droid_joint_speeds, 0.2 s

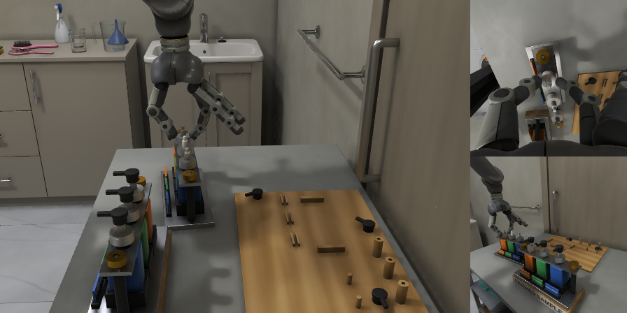R joints -77 35 -34 105 11 54 9, 414 412 141, 4 0 -100, 99 13 4, 26, tips 0 -25 176, 30 125 157, 0 24 179, -30 125 157. Torso joints 833. Camera 748 -539 537, -20 89 -42, 98 22 0

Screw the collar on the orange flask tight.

[0.02, -0.01, 0.02, 0.00, -0.01, 0.01, -0.06, 0.86, 0.000, -0.021, 0.000, 0.000, 0.000, 0.000, 0.000, 0.022, -0.001, 0.000, 0.000, 0.000, 0.000]
